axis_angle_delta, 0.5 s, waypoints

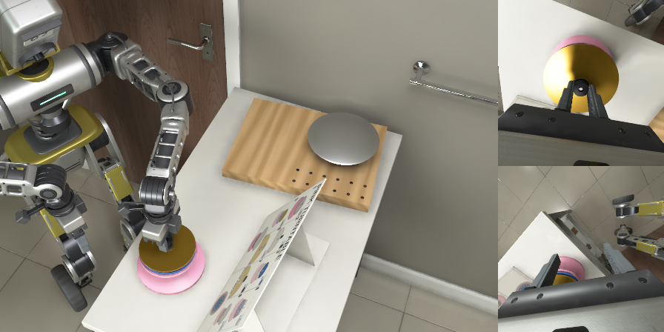R 441 -141 172, 1 1 -100, -100 0 -1, 82. L 558 33 113, 0 0 -100, -53 84 0, 25. Base. Camera 1268 -266 1307, -50 40 -77, 63 78 -1

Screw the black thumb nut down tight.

right position: 0.0 0.0 0.0
left rotation: 0.00 0.00 -1.00 57.6; gripper: 1.4
base: 0.0 0.0 0.0
